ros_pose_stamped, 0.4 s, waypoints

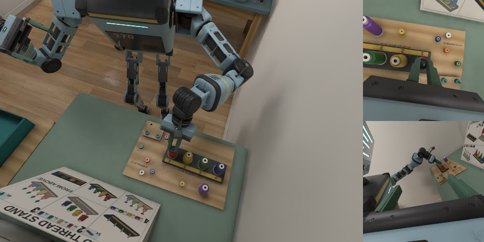R 381 -245 315, 26 96 -11, 89 -28 -36, 110. L 619 242 108, 44 -15 -88, -32 -95 0, 16. Base. Camera 860 259 778, -47 1 -88, -9 99 6
right_pose: {position: {x: 0.3809, y: -0.2450, z: 0.3148}, orientation: {x: -0.664, y: -0.334, z: -0.446, w: 0.498}}
right_gripper: {position: 0.1100}
left_pose: {position: {x: 0.6189, y: 0.2420, z: 0.1077}, orientation: {x: 0.957, y: -0.160, z: 0.238, w: 0.039}}
left_gripper: {position: 0.0163}
base: {forward: 0.0000, left: 0.0000, turn_left: 0.000}

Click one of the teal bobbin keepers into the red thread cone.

left_pose: {position: {x: 0.6186, y: 0.2424, z: 0.0882}, orientation: {x: 0.958, y: -0.159, z: 0.234, w: 0.041}}
left_gripper: {position: 0.0000}
base: {forward: 0.0000, left: 0.0001, turn_left: 0.000}
